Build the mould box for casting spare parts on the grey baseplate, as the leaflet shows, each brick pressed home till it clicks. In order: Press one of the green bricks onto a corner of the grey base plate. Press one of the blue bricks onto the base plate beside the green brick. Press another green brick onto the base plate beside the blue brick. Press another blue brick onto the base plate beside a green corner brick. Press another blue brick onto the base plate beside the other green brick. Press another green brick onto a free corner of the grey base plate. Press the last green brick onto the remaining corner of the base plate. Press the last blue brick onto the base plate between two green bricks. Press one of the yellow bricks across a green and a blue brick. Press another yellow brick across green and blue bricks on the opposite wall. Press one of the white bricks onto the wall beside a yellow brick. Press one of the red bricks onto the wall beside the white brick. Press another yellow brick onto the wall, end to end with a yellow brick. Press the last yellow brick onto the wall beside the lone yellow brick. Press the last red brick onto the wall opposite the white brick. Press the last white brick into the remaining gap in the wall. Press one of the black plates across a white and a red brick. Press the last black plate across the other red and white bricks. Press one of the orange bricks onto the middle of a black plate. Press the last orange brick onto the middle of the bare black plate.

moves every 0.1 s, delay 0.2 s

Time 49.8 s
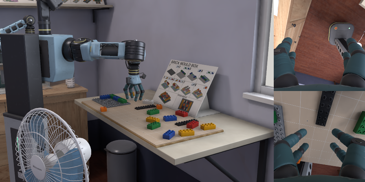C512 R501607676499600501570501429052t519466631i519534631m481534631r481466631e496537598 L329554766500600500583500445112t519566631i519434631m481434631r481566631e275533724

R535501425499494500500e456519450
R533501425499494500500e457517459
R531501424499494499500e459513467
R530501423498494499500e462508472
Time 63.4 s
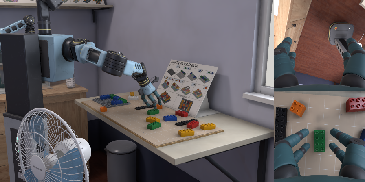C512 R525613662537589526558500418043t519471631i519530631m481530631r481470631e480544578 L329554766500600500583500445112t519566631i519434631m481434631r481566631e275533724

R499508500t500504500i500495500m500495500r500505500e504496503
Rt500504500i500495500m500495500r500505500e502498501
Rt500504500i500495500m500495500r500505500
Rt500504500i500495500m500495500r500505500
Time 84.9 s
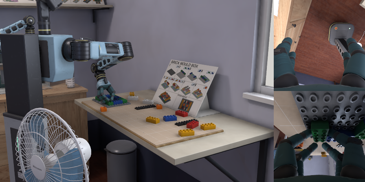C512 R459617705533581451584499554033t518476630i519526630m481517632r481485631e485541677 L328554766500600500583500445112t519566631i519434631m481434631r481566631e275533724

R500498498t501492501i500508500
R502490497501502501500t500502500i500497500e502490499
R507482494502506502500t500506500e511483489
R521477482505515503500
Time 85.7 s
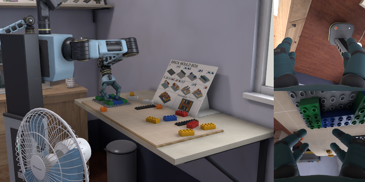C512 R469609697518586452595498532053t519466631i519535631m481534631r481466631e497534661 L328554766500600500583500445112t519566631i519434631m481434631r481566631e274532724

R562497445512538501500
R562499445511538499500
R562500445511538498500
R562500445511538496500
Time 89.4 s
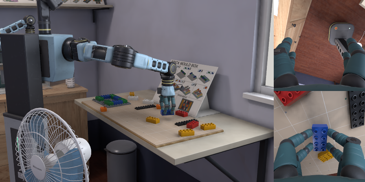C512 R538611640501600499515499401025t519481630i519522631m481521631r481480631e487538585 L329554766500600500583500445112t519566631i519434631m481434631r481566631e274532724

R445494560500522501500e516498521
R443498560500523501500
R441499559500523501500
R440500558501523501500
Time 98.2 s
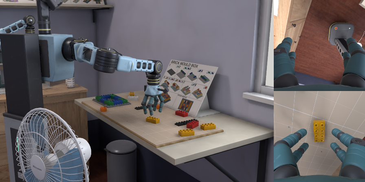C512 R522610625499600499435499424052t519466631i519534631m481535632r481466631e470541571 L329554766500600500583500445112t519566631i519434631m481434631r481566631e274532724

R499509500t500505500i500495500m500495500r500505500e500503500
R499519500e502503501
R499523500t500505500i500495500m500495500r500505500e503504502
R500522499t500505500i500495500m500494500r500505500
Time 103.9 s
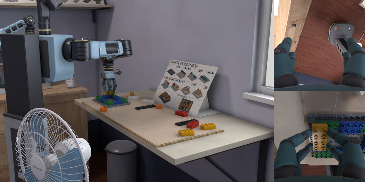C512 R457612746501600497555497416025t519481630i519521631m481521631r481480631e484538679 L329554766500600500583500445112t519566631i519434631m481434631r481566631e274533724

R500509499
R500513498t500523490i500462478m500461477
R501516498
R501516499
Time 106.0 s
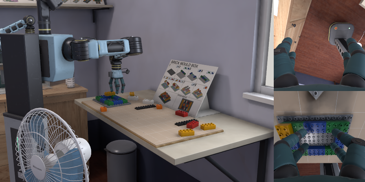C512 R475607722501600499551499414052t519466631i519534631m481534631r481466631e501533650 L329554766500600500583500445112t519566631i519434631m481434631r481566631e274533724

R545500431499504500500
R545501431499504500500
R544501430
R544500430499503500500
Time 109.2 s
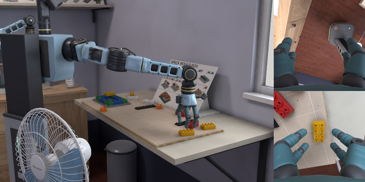C512 R557612578500600500528500404048t519468631i519532631m481533631r481468631e483542581 L329554766500600500583500445112t519566631i519434631m481434631r481566631e274533724

R500516499t500505500i500495500m500494500r500504500
R500511499t500505500i500495500r500504500
R499506500t500505500i500495500m500494500r500504500
Rt500505500i500495500m500494500r500504500
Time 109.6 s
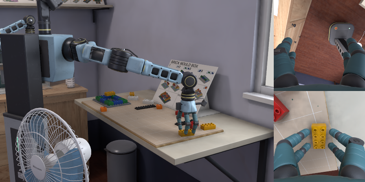C512 R558619578500600499528500404036t519474631i519527631m481527631r481472631e485542583 L329554766500600500583500445112t519566631i519434631m481434631r481566631e275533724

Rt500505500i500495500m500494500r500504500
Rt499500500i500501500m500494500r500504500
Rt500501500i500499500m500498500r500500501
Rt500511496i500484495m500484494r500514496
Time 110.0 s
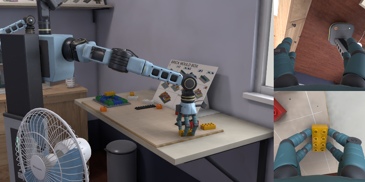C512 R558620578500600499528499404029t519478631i519524631m481522632r481476631e485542583 L329554766500600500583500445112t519566631i519434631m481434631r481566631e275533724

Rt500521492i500469487m500470486r500528488
Rt500527487i500461479m500461477r500538479
R498499501r500537480
hold
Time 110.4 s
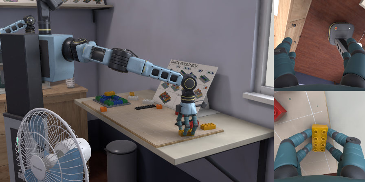C512 R558620578500600499528499404025t519480631i519521631m481520631r481478630e485542583 L329554766500600500583500445112t519566631i519434631m481434631r481566631e274533724

hold
hold
hold
R498489501e495502495
R496478505500499500500
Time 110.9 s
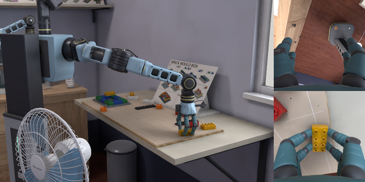C512 R557620578500600499528499404025t519481630i519522631m481520631r481479630e484542582 L329554766500600500583500445112t519566631i519434631m481434631r481566631e274533724

R487468519500498500500
R478464535500497500500
R468469551500496500500e474498479
R462477562500496500500e477499483
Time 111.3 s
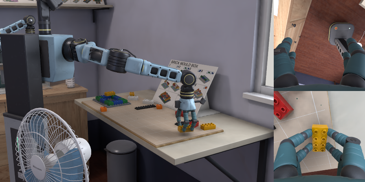C512 R555613582500600500529500404025t519481630i519522631m481520631r481479630e479542577 L329554766500600500583500445112t519566631i519434631m481434631r481566631e275533724

R459487568500496500500e485499489
R457494571500496501500e493499495
R456497572500496501500e499499499
R456499572500495501500e506499504
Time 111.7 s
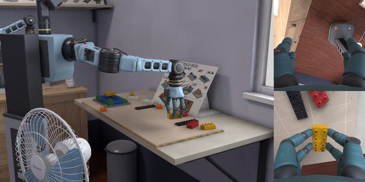C512 R543606603502600498534498406025t519481630i519522631m481520631r481479630e473541573 L329554766500600500583500445112t519566631i519434631m481434631r481566631e275533724

R456500572501495501500e512498508
R456500572501496501500e518499513
R456500572501496501500e524499519
R456500572501496501500
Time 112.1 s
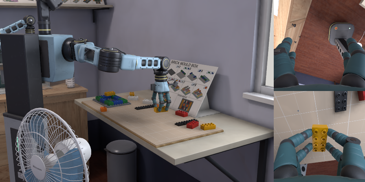C512 R529606628502600498539497408025t519481630i519522631m481520631r481479630e476541575 L329554766500600500583500445112t519566631i519434631m481434631r481566631e275533724

R456500572501496501500
R455500571501496501500
R455500572501495501500t500524489i500462479
R455500571501495501500
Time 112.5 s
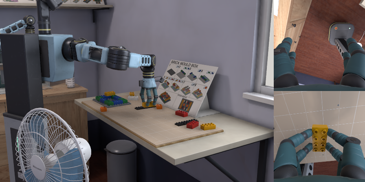C512 R514606652502600497543497410025t519481630i519522631m481520631r481479630e487539585 L329554766500600500583500445112t519566631i519434631m481434631r481566631e274533724

R455499571500495501500
R455499571501496501500
R455500572501496501500e523490578
R456501571501496501500e515488582
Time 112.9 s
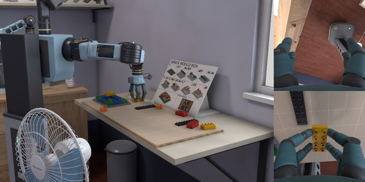C512 R500606677502600497548496412025t519481630i519521631m481520631r481479630e500535607 L329554766500600500583500445112t519566631i519434631m481434631r481566631e274533724

R457502567501496500500e507492581
R461504562501496500500e500497573
R468506548501497500500e495499559
R477508534e494501542
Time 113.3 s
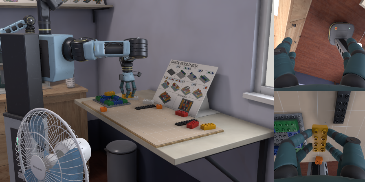C512 R486606701502600497552496415025t519481630i519521631m481520631r481479630e504533634 L329554766500600500583500445112t519566631i519434631m481434631r481566631e274533724

R487506519501499500500e496502523
R494503508
hold
hold
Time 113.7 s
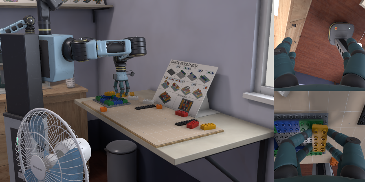C512 R478608713502600497554496416025t519481630i519521631m481520631r481479630e502533645 L328554766500600500583500445112t519566631i519434631m481434631r481566631e274533724

hold
hold
hold
hold
R501499498
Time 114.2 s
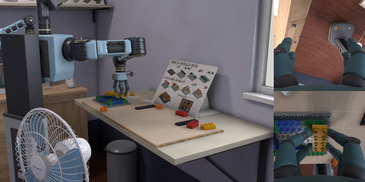C512 R478609713502600497554497416025t519481630i519521631m481520631r481479630e502533645 L329554766500600500583500445112t519566631i519434631m481434631r481566631e274533724

hold
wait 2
R501505498501497501500
R502510498501495501500
R502511498
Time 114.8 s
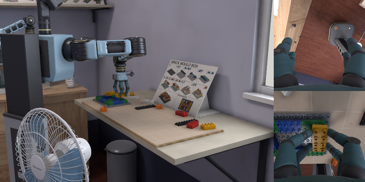C512 R478608713502600497554497416025t519481630i519521631m481520631r481479630e502533645 L329554766500600500583500445112t519566631i519434631m481434631r481566631e274533724

R501509499
R500507499
R500507499
R500507499
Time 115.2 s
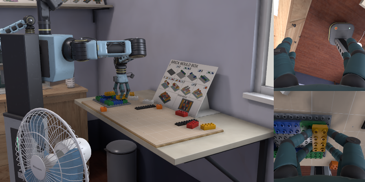C512 R479612713501600498557498418025t519481630i519521631m481520631r481479630e503535645 L329554766500600500583500445112t519566631i519434631m481434631r481566631e274533724

R500509499
R500512499
R500515499
R500516499
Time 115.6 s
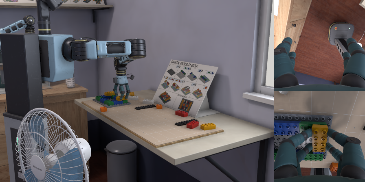C512 R479614713501600498557498418024t519481630i519522631m481520631r481479630e502535645 L328554766500600500583500445112t519566631i519434631m481434631r481566631e274533724

hold
hold
hold
R500506498t500519492i500470486m500470485r500528487
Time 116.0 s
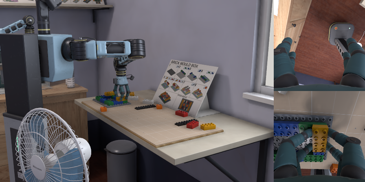C512 R479615713502600499557498418024t519481630i519522631m481520631r481479630e502536645 L328554765500600500583500445112t519566631i519434631m481434631r481566631e275533724

R500501498t500507498i500489497m500489497r500510497
R500500498t500499500i500501500m500501500r500499500
R500499498t500497500i500503500m500503500r500497500
R501491498t500495500i500504500m500504500r500495500
R503482498500504500500t500487501i500511500m500513500r500487501
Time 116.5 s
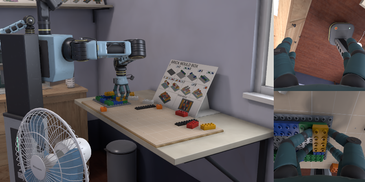C512 R479614713501600498557498418028t519480630i519524631m481522631r481478630e502536645 L329554766500600500583500445112t519566631i519434631m481434631r481566631e275533724

R516479497500515500500t500487501r500487501
R531482495500528500500t500491501i500507500m500509500r500492501
R543489493501536500500r500498500
R548494492501540500500m500501500
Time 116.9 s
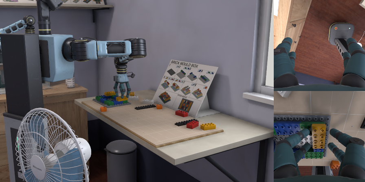C512 R482609712501600498549498413049t519467631i519533631m481532631r481466631e503534642 L328554766500600500583500445112t519566631i519434631m481434631r481566631e274533724

R549498491501541500500e502499485
R549500491500541500500e501499488
R549502492500541499500e501500493
R547504493500540499500e500502496
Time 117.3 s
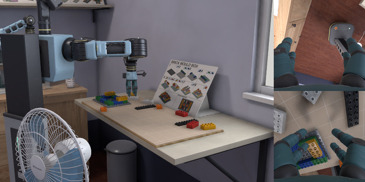C512 R498607710499600499504499400052t519466631i519534631m481534631r481466631e504534636 L329554766500600500583500445112t519566631i519434631m481434631r481566631e274532724

R539507494500534499500e499502497
R529509495501526499500
R517507497501516499500
hold
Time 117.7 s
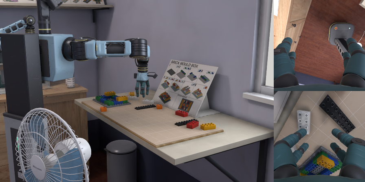C512 R513609708499600499460498408052t519466631i519534631m481534631r481466631e504534635 L329554766500600500583500445112t519566631i519434631m481434631r481566631e274533724

hold
hold
hold
hold
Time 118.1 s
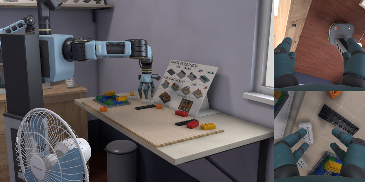C512 R516610707500600499451499413052t519466631i519534631m481534631r481466631e504535635 L329554766500600500583500445112t519566631i519434631m481434631r481566631e274533724

B500500501
B500500510
B500500527
B500501544
R498499499 B500501555
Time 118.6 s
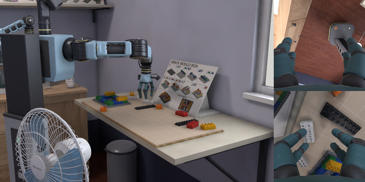C512 R514610713500600500454499411052t519466631i519534631m481534631r481466631e504535640 L325554764500600500585500448112t519566631i519434631m481434631r481566631e272533720

B500501559
B500501556
B500501546
B500501530
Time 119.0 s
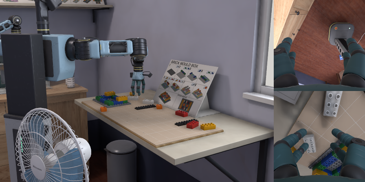C512 R500610735500600499470499405052t519466631i519534631m481534631r481466631e504535662 L305554754500600500593500463112t519566631i519434631m481434631r481566631e261533701

B500500512
hold
hold
hold
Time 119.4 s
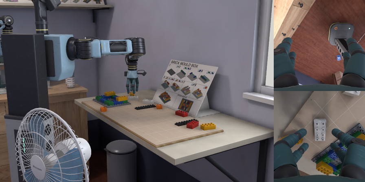C512 R495610742500600499475499403052t519466631i519534631m481534631r481466631e503535669 L299554750500600500595500468112t519566631i519434631m481434631r481566631e258533695

hold
R499501499t500501500i500499500m500499500r500501500
R500509498t500505500i500495500m500495500r500505500
R501517497
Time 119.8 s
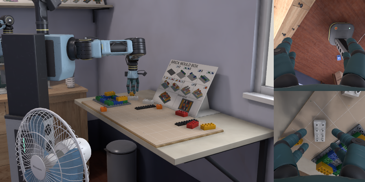C512 R495610742500600499475499403052t519466631i519534631m481534631r481466631e503535668 L299554750500600500595500468112t519566631i519434631m481434631r481566631e258533695

R501521498501500500500t500505500i500495500m500495500r500505500
R501521498t500505500i500495500m500495500r500505500
R500517499t500505500i500495500m500495500r500505500
R500512499t500505500i500495500m500495500r500505500
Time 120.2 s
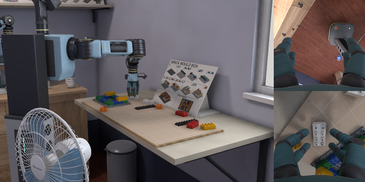C512 R496617741500600500475500403041t519472631i519529631m481529631r481471631e502537669 L299554750500600500595500468112t519566631i519434631m481434631r481566631e258533695

Rt500505500i500495500m500494500r500505500
R500502499t500505500i500495500m500494500r500505500
Rt500505500i500495500m500494500r500505500
Rt500501500i500499500m500499500r500505500
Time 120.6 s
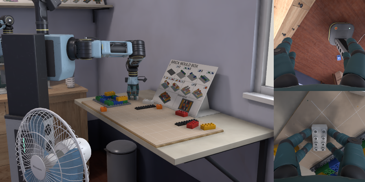C512 R496620741500600500475500403030t519477631i519524631m481523631r481477631e502538670 L299554750500600500595500468112t519566631i519434631m481434631r481566631e258533695

Rt500506498i500491498m500491497r500508498
Rt500516494i500476491m500476490r500523491
Rt500525489i500463481m500463481r500535482
Rt500526487i500462478m500461478r500537479
R499499499t500525488
hold
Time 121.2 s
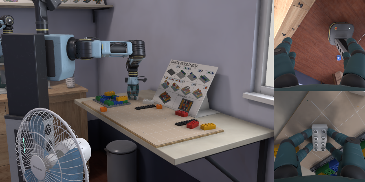C512 R496620741500600500475500403025t519480631i519521631m481521631r481479631e502538670 L299554750500600500595500468112t519566631i519434631m481434631r481566631e258533695

hold
hold
R499491499500504500500
R498481499500508500500
R492467498499516500500
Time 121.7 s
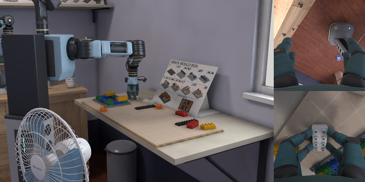C512 R496619741500600500474500403025t519480630i519521631m481521631r481480631e502538669 L299554750500600500595500468112t519566631i519434631m481434631r481566631e258533695

R482459497499524500500
R465462495499531501500
R450472493499535501500
R443486492499535501500e497493508
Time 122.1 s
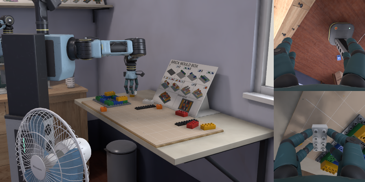C512 R490607741500600500451500413024t519480630i519521631m481521631r481480631e503534667 L299554750500600500595500468112t519566631i519434631m481434631r481566631e258533695

R444496492499532501500e495494513
R456505493499525501500
R469508494499518502500
R483507496499511502500
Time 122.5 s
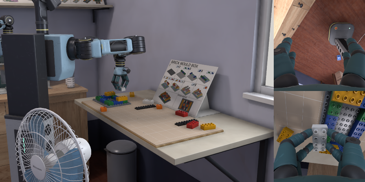C512 R472604739499600500422499437024t519480630i519521631m481521631r481480630e502532670 L299554750500600500595500468112t519566631i519434631m481434631r481566631e258533695

hold
hold
hold
hold
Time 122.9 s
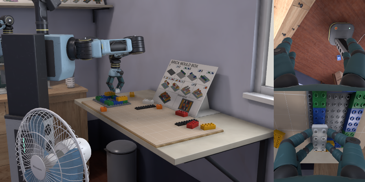C512 R467606738498600499416497445024t519480630i519521631m481521631r481480630e501533672 L299554750500600500595500468112t519566631i519434631m481434631r481566631e258533695

R501504498
R501507498501501499500
R501510498
R501511499
R500511500
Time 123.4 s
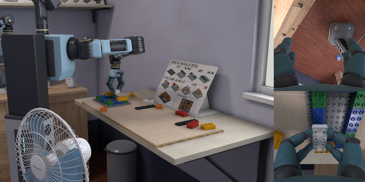C512 R468608738498600499416498446024t519480630i519521631m481521631r481480630e501533672 L299554750500600500595500468112t519566631i519434631m481434631r481566631e258533695

R499510501
R499508500
R500507499
R500507499
